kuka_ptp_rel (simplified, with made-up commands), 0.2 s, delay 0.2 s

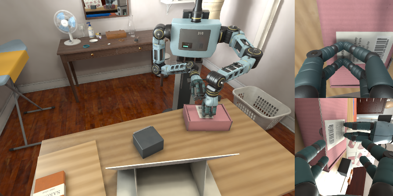R joints 0 5 -57 120 -44 -64 45, 437 59 911, 90 22 -37, 36 9 93, 64, tips 18 -40 131, 19 40 131, -19 40 131, -19 -40 131. L joints 80 21 -87 68 81 -86 58, 560 102 873, 0 0 -100, -98 -18 0, 0, tips 19 4 130, 19 -5 130, -19 -6 130, -19 3 130. Torso joints 678. Base. Camera 1327 -73 1520, -79 -17 -60, -19 98 -2

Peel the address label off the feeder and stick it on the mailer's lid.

R: PTP_REL {A1 2.45, A2 14.17, A3 5.28, A4 4.99, A5 15.68, A6 6.97, A7 -1.50}
R: GRIP(64.5)
L: PTP_REL {A1 -0.31, A2 -0.07, A3 -0.08, A4 -0.25, A5 -0.18, A6 0.30, A7 -0.15}
